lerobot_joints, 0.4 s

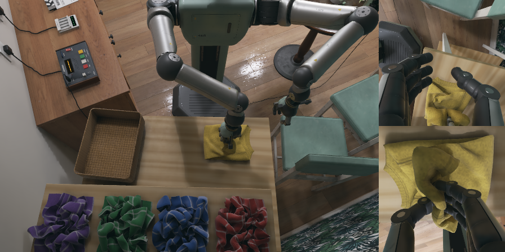R joints 104 -6 -113 76 -70 19 -98, 537 75 830, 1 0 -100, 0 -100 0, 4, tips 0 -14 145, 23 -1 146, 0 7 147, -23 7 145. L joints 131 55 -135 120 -71 15 -21, 451 320 881, -1 0 -100, 99 17 -1, 30, tips 0 25 145, 23 -23 147, 0 -23 146, -23 -23 146. Torso joints 631. Base. Camera 958 -72 2008, -38 -3 -93, -2 100 -3
{"right_j1.pos": 104.5, "right_j2.pos": -5.6, "right_j3.pos": -113.2, "right_j4.pos": 75.5, "right_j5.pos": -69.5, "right_j6.pos": 19.3, "right_j7.pos": -97.9, "right_grip.pos": 3, "right_thumb_x.pos": 0.0, "right_thumb_y.pos": -14.2, "right_thumb_z.pos": 144.6, "right_index_x.pos": 23.0, "right_index_y.pos": -1.5, "right_index_z.pos": 145.7, "right_middle_x.pos": 0.0, "right_middle_y.pos": 7.2, "right_middle_z.pos": 147.3, "right_ring_x.pos": -23.0, "right_ring_y.pos": 7.1, "right_ring_z.pos": 145.1, "left_j1.pos": 131.0, "left_j2.pos": 54.7, "left_j3.pos": -134.5, "left_j4.pos": 120.4, "left_j5.pos": -71.1, "left_j6.pos": 14.6, "left_j7.pos": -21.1, "left_grip.pos": 24, "left_thumb_x.pos": 0.0, "left_thumb_y.pos": 24.8, "left_thumb_z.pos": 144.7, "left_index_x.pos": 23.0, "left_index_y.pos": -23.1, "left_index_z.pos": 146.5, "left_middle_x.pos": 0.0, "left_middle_y.pos": -22.9, "left_middle_z.pos": 146.4, "left_ring_x.pos": -23.0, "left_ring_y.pos": -23.2, "left_ring_z.pos": 146.2, "t1.pos": 631.2, "forward.pos": 0.0, "left.pos": 0.0, "turn_left.pos": 0.0}

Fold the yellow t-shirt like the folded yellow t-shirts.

{"right_j1.pos": 101.8, "right_j2.pos": -9.8, "right_j3.pos": -114.7, "right_j4.pos": 70.6, "right_j5.pos": -68.2, "right_j6.pos": 18.7, "right_j7.pos": -98.1, "right_grip.pos": 0, "right_thumb_x.pos": 0.0, "right_thumb_y.pos": -4.4, "right_thumb_z.pos": 140.4, "right_index_x.pos": 23.0, "right_index_y.pos": -5.1, "right_index_z.pos": 143.6, "right_middle_x.pos": 0.0, "right_middle_y.pos": -0.9, "right_middle_z.pos": 144.3, "right_ring_x.pos": -23.0, "right_ring_y.pos": 5.9, "right_ring_z.pos": 144.9, "left_j1.pos": 131.0, "left_j2.pos": 54.7, "left_j3.pos": -134.5, "left_j4.pos": 120.4, "left_j5.pos": -71.1, "left_j6.pos": 14.6, "left_j7.pos": -21.1, "left_grip.pos": 24, "left_thumb_x.pos": 0.0, "left_thumb_y.pos": 25.7, "left_thumb_z.pos": 144.3, "left_index_x.pos": 23.0, "left_index_y.pos": -22.6, "left_index_z.pos": 146.3, "left_middle_x.pos": 0.0, "left_middle_y.pos": -22.6, "left_middle_z.pos": 146.3, "left_ring_x.pos": -23.0, "left_ring_y.pos": -23.3, "left_ring_z.pos": 146.1, "t1.pos": 631.3, "forward.pos": 0.0, "left.pos": 0.0, "turn_left.pos": 0.0}
